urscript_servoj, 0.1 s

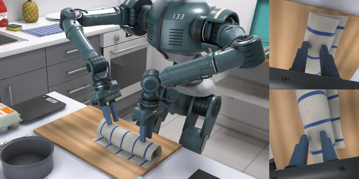R joints 92 20 -112 94 -81 48 -21, 446 25 86, 0 38 -93, 100 0 0, 23. L joints 97 43 -116 104 -88 65 -31, 448 186 83, 1 -5 -100, 100 0 1, 23. Torso joints 406. Base. Camera 1241 810 692, -70 -60 -40, -66 75 3
servoj([1.6122, 0.3457, -1.9516, 1.6386, -1.4096, 0.8356, -0.3654]) # right
rq_move(201) # right
servoj([1.6974, 0.7467, -2.0292, 1.8104, -1.5431, 1.1406, -0.5340]) # left
rq_move(202) # left
set_torso([0.406])
set_base([0.000, 0.000, 0.0000])

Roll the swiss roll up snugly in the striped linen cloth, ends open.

servoj([1.5794, 0.3156, -1.9175, 1.5040, -1.3499, 0.8780, -0.4827]) # right
servoj([1.6811, 0.6920, -2.0145, 1.6801, -1.4964, 1.1448, -0.6178]) # left
set_base([0.000, 0.000, 0.0001])
